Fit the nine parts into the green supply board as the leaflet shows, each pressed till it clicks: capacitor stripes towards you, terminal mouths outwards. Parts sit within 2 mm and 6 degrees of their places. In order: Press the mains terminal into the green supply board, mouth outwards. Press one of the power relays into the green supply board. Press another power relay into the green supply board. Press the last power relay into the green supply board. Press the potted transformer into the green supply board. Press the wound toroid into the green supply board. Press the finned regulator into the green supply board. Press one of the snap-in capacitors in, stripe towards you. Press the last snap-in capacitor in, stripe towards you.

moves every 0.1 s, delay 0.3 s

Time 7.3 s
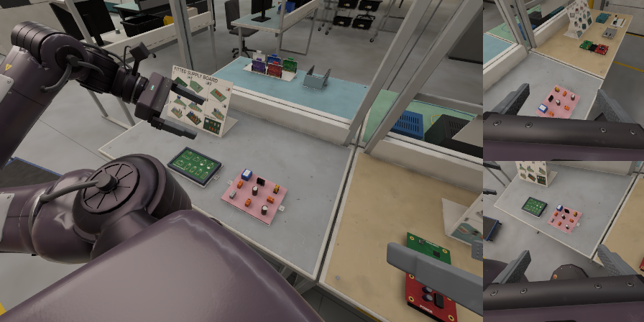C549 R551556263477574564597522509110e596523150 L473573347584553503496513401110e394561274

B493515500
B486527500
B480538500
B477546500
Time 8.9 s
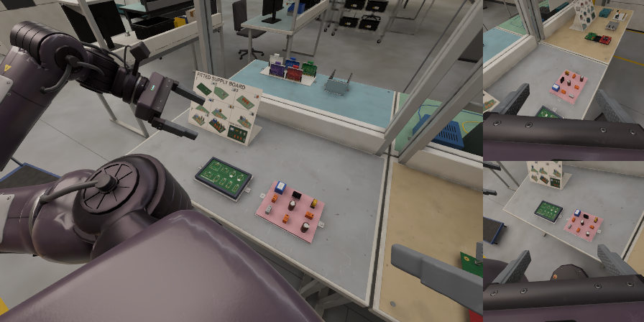C549 R551555263477573564597522509110e595524150 L473573346584554504496513401110e393562275

hold
hold
hold
L505506501500497501460
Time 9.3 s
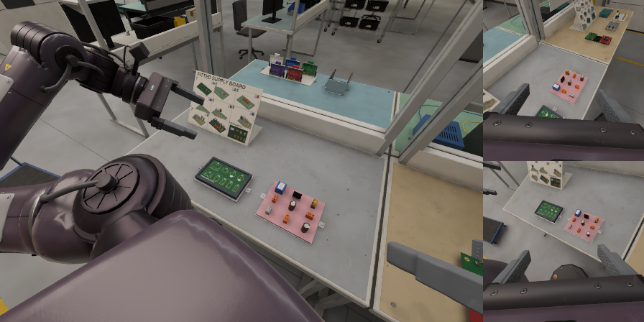C549 R551555263478574564597522509110e597523150 L473573347585553503496513401110e394561274

L509516506499494503460
L515527511499490505460
L520536514498487507500
L525544515498484508460e502511509
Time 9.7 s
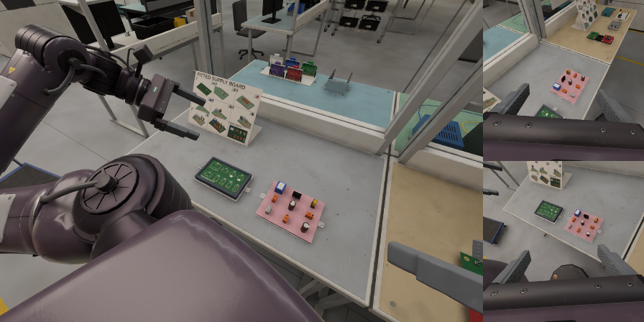C549 R551555263477574564597522509110e596523151 L475575348584555506499512401110e394562275

L528548516497481509460e502509514
L528550514496479510460e502505521
L527551511495479510469e503499530
L525552507494477510500e506495540
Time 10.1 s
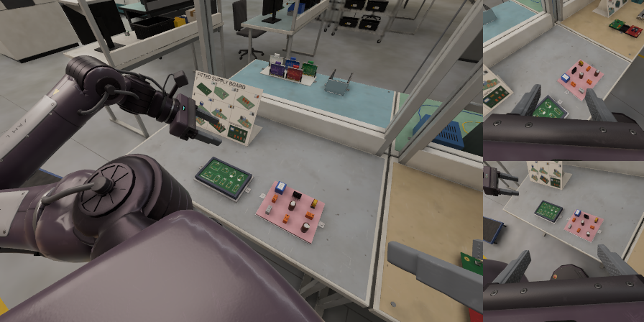C549 R551555263477574564597522509110e597523151 L485593354574564520518509402066e395566277

L523553503492476510500e510492550
L521550497491475509500e517489558
L518546493491476508500e526485562
L514541489491478507500e530487559
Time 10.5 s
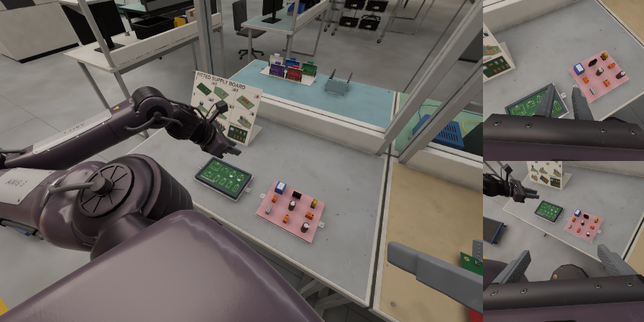C549 R551555263477574564597522509110e596523151 L496616359554576535548506413027e396566291

L511534487492481506500
L508525488494485504500
L505519490495488503500
L503513492496492502500
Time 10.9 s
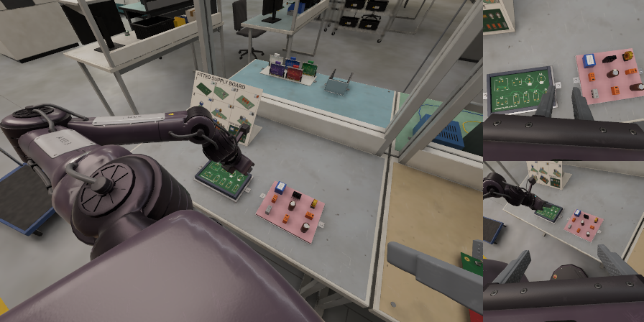C549 R551555263478574564597522509110e596523150 L503634357535586538572502431027e406561316

L502507495497495501500
L501503496
hold
hold
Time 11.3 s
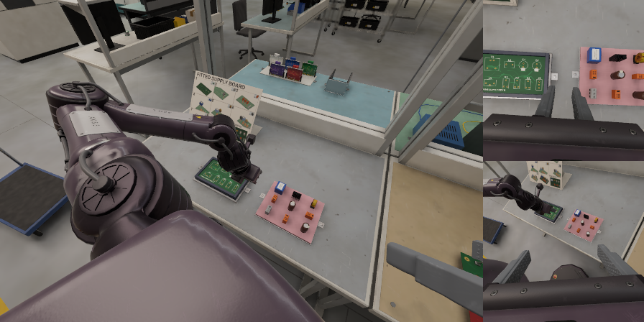C549 R550555263477574564597522509110e596523150 L506644353523590536584501446027e418557330

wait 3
L500498498
L499498498
hold
hold
